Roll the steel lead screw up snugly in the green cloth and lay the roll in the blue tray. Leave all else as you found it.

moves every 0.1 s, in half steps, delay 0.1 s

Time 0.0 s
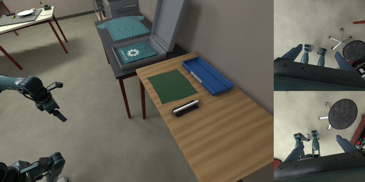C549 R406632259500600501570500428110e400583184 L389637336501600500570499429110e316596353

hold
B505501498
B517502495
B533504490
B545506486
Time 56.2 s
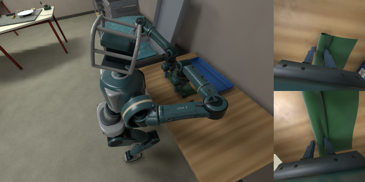C549 R560672396500600500595500532032e572614323 L549672432500600500595500532033e499594483

R500510500 L498510500
R498508498 L498512500
R498508498 L498512502
R500508500 L498514502
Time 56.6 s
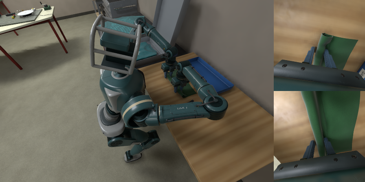C549 R560673396500600500595500532032e572615323 L549673432501600500595499532033e499594483

R500500500500500500500 L500500500500500500500
L498500500500500502500
R500502500
hold
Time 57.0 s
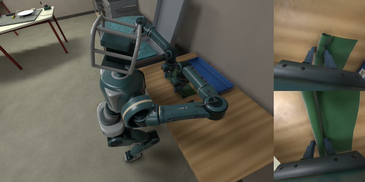C549 R560673396501600500595499532032e572615322 L549673432501600501595499532033e499594483

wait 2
R500500500500500502505 L500502500500500502504
R500498500 L500498502
R502492500 L500494502498500502500
R504482502 L502486502
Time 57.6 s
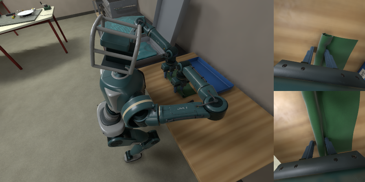C549 R560673396500600500595500532037e572615322 L549673432500600501595500532037e499594483

R502474502498502500495 L502482500500504500496
R500472500498516500500 L500476500500516500500
R498472500500530500490 L498474498500530500485
R492480500500536500486 L494480494500536500500
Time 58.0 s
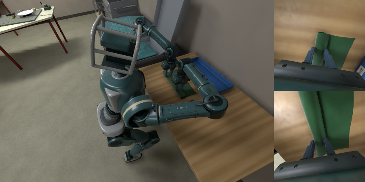C549 R560668396500600500596500527032e571613323 L549669432499600500596501527033e498593484

R486492501500536500488 L491492491500536500488
R486500501500536500500 L489500491498536500500
R490504499500536498500e496488500 L490504495498536500500e500504504
R494506498500536498500e496488498 L494506498500536500500
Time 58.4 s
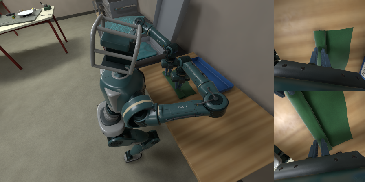C549 R558666396499600500600501499012e571611323 L547666431499600500600501499012e498594485

R496506498500536500500 L496508498500536500500
R500506498500536500500 L498508500500536500500
R502506500500532500500 L502508502500532500500
R502506502500518500500 L502506500500520500500
